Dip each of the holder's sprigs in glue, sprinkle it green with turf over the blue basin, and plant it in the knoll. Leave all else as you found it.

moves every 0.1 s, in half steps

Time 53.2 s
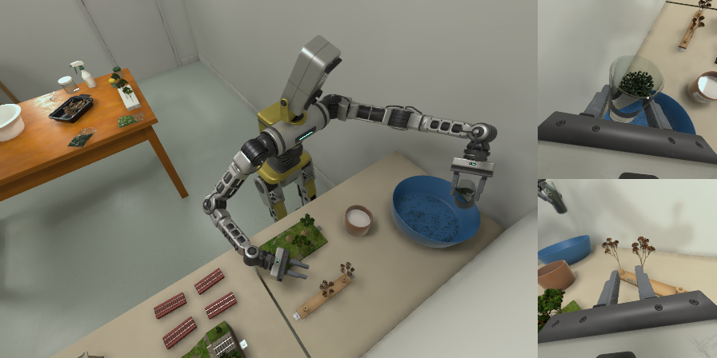C552 R518749328595515473472500404028e423738401 L651696373481574435426533559057e622682463

R529574458505510516500
R523560470504506515500
R517544480503504510500
R510524490502502506500
hold
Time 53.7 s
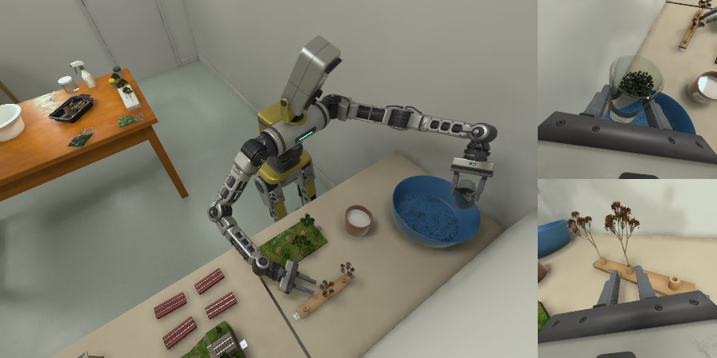C552 R524763321591526468467500405028e429739394 L651696373481574435426533559057e622682463

hold
hold
hold
R516502495500500500497
R532504489498500501496
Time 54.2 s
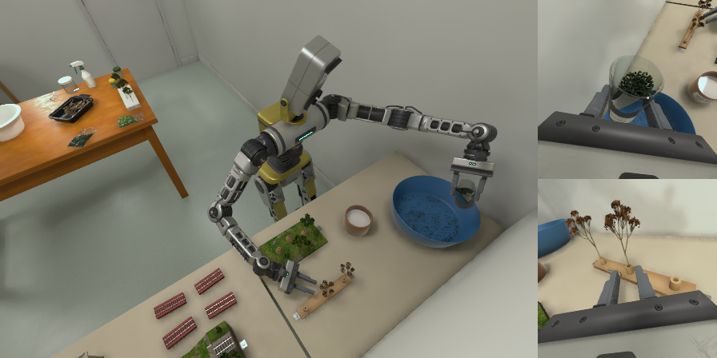C552 R525763320591526468467500405025e430739393 L651696373481574435426533559057e622682463

R539504485498500501497
R541504484500500500496
R538506487
R532504489498500501500
R518502494
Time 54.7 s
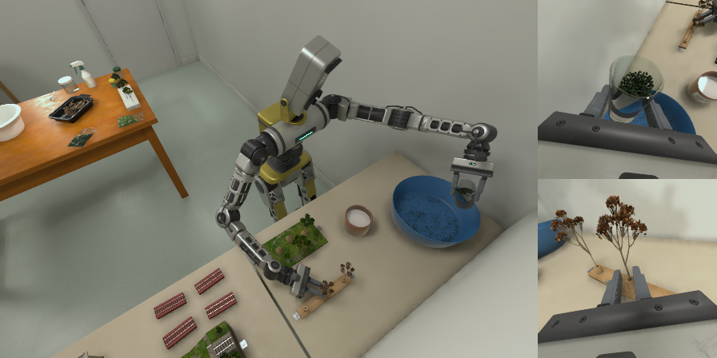C552 R535765317591526468468499405020e438741388 L651696373481574435426533559057e622682463

hold
hold
R498500501500500500496
hold
R500500500500500500496
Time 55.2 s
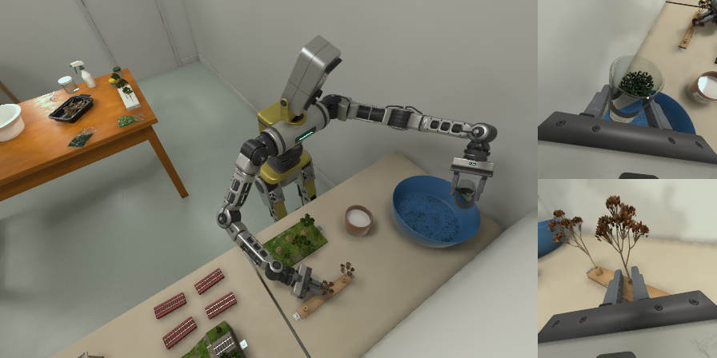C552 R536765317591526468467498405016e438741388 L651696373481574435426533559057e622682463

hold
R500500500500500500497
hold
R500500500500500500497
hold
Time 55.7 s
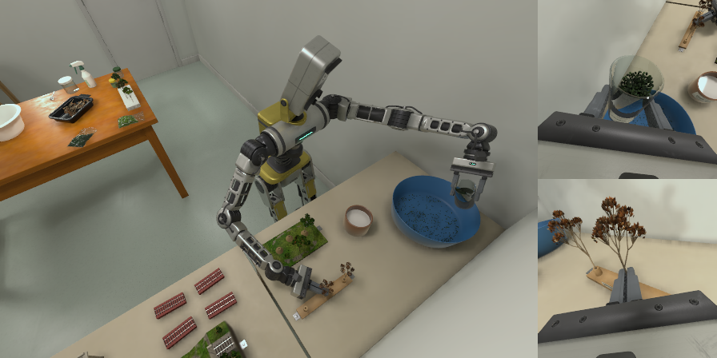C552 R536765316591526468467498406002e438741388 L651696373481574435426533559057e622682463

hold
hold
R501478502502498499497
R500456503500496500500
R501436504499496498500
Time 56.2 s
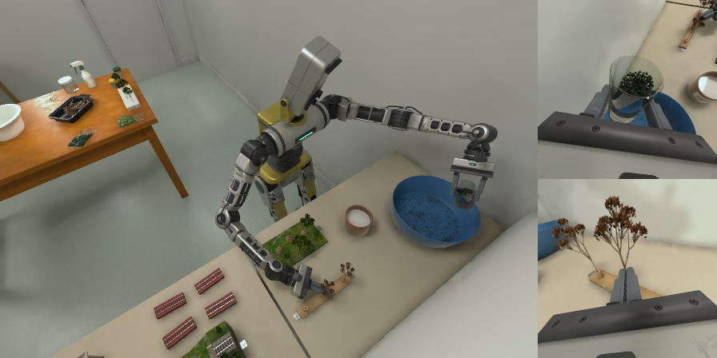C552 R536760316591526469469498405001e437738386 L651696373481574435426533559057e622682463

R504438505500494500506
R513430508496488505500
R522420516493482510500
R533412523488476517500
R542412529483474523500
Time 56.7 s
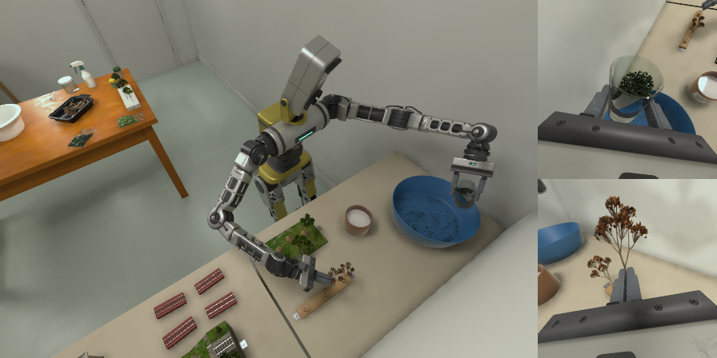C552 R541740320593532480482491402002e434726377 L651696373481574435426533559057e622682463

R549422535481472527500
R557434545480472530500
R565450556478472534500
R571466564477472535500
R572474568475472537500
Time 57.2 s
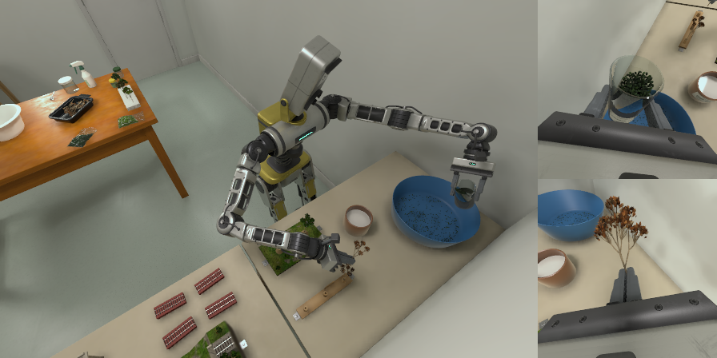C552 R557724334583556494514470406002e449716365 L651696373481574435426533559057e622682463

R568478569472474539500
R562482568469478539500
R555486566467480535500
R548490564463480533500e589454488
R543492560460482533500
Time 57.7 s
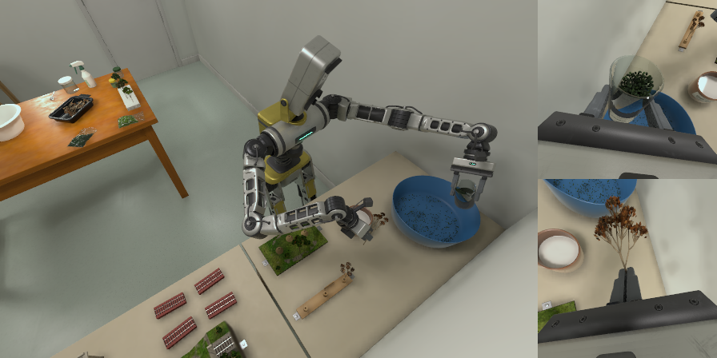C552 R572720350562578490543456421002e475707359 L651696373481574435426533559057e622682463

R539494555459484531500
R535498553458482527500
R532502549457482525500
R528502547454482522500
R525504543455480519500
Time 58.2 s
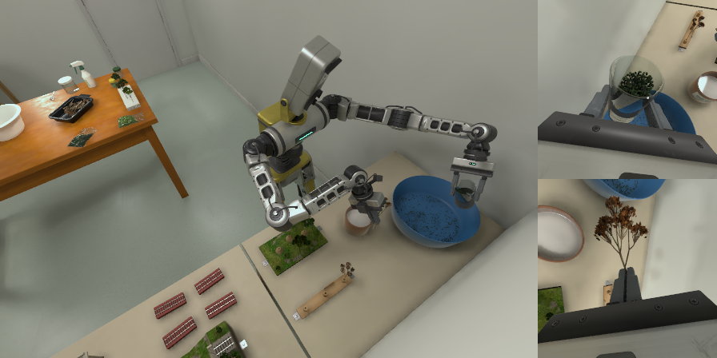C552 R582719365544583465567444452002e495697361 L651696373481574435426533559057e622682463

R523506540455478519500
R519508535455478517500e543474517
R517510532454476515500
R515510529455474514500
R512510529455474514500
